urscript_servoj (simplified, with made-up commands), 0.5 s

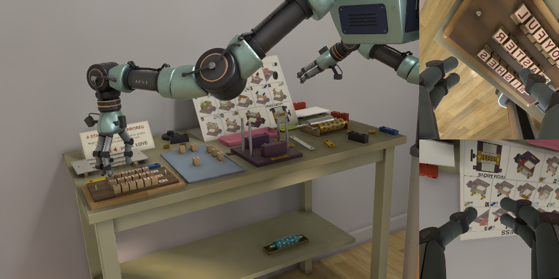R joints -25 2 140 0 -61 -87, 454 -242 205, 82 -1 -58, 2 100 1, 29, tips 0 -24 146, 12 22 147, -12 22 147. L joints 32 37 57 28 -96 91, 517 555 95, -4 3 -100, 34 -94 -4, 78, tips 0 48 146, 12 -47 148, -12 -47 148. Torso joints 837. Base. Camera -429 1104 479, 69 -65 -30, -70 -71 -7
right: servoj([-0.4330, 0.0292, 2.4460, -0.0043, -1.0568, -1.5187])
right: rq_move(197)
right: set_thumb([0.000, -0.024, 0.146])
right: set_index([0.012, 0.022, 0.147])
right: set_middle([-0.012, 0.022, 0.147])
left: servoj([0.5509, 0.6417, 1.0025, 0.4938, -1.6697, 1.5827])
left: rq_move(98)
left: set_thumb([0.000, 0.048, 0.146])
left: set_index([0.012, -0.047, 0.148])
left: set_middle([-0.012, -0.047, 0.148])
set_torso([0.837])
set_base([0.000, 0.000, 0.0000])

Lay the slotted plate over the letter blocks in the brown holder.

left: servoj([0.4003, 0.6654, 1.2366, 0.6000, -1.6988, 0.8084])
left: rq_move(0)
left: set_thumb([0.000, 0.075, 0.146])
left: set_index([0.012, -0.074, 0.147])
left: set_middle([-0.012, -0.074, 0.147])
